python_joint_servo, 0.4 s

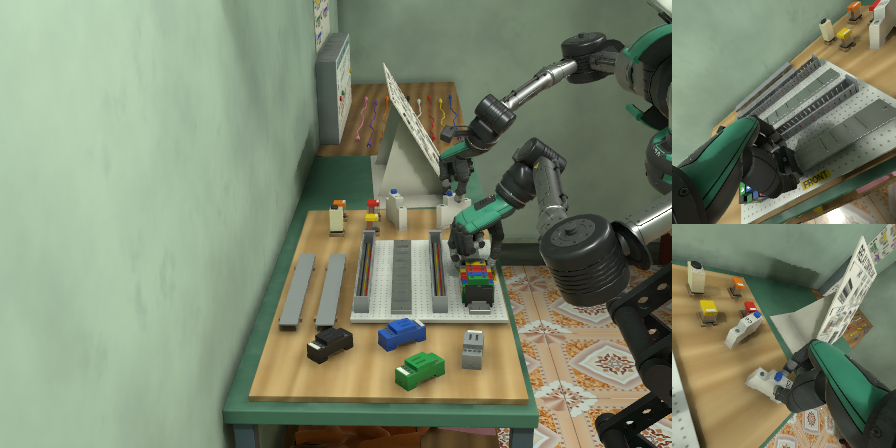R joints 90 77 -96 129 45 -94 111, 433 -336 80, 0 0 -100, 56 -83 0, 3, tips 15 35 124, 15 62 125, 7 44 64, -9 41 57, -21 40 52. L joints 71 21 -84 118 27 -99 88, 415 -42 61, 2 0 -100, -100 -1 -2, 26, tips 15 -18 124, 15 -73 125, 6 -45 62, -10 -43 56, -22 -42 51. Torso joints 231. Base. Camera 529 1253 664, 9 -92 -38, -100 -8 -5
right.servo_j([1.577, 1.338, -1.676, 2.250, 0.786, -1.635, 1.932])
right.gripper.move(0.003)
right.move_thumb(0.015, 0.035, 0.124)
right.move_index(0.015, 0.062, 0.125)
right.move_middle(0.007, 0.044, 0.064)
right.move_ring(-0.009, 0.041, 0.057)
right.move_little(-0.021, 0.040, 0.052)
left.servo_j([1.232, 0.372, -1.466, 2.061, 0.472, -1.722, 1.543])
left.gripper.move(0.026)
left.move_thumb(0.015, -0.018, 0.124)
left.move_index(0.015, -0.073, 0.125)
left.move_middle(0.006, -0.045, 0.062)
left.move_ring(-0.010, -0.043, 0.056)
left.move_little(-0.022, -0.042, 0.051)
torso.move(0.231)
base.move(0.000, 0.000, 0.000)

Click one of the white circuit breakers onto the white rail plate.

right.servo_j([1.585, 1.338, -1.666, 2.255, 0.796, -1.641, 1.918])
right.gripper.move(0.000)
right.move_thumb(0.017, 0.054, 0.116)
right.move_index(0.018, 0.043, 0.118)
right.move_middle(0.007, 0.045, 0.063)
right.move_ring(-0.010, 0.042, 0.056)
right.move_little(-0.021, 0.041, 0.050)
left.servo_j([1.228, 0.377, -1.473, 2.059, 0.466, -1.712, 1.541])
left.gripper.move(0.011)
left.move_thumb(0.017, -0.041, 0.119)
left.move_index(0.018, -0.052, 0.120)
left.move_ring(-0.010, -0.044, 0.055)
left.move_little(-0.021, -0.041, 0.051)
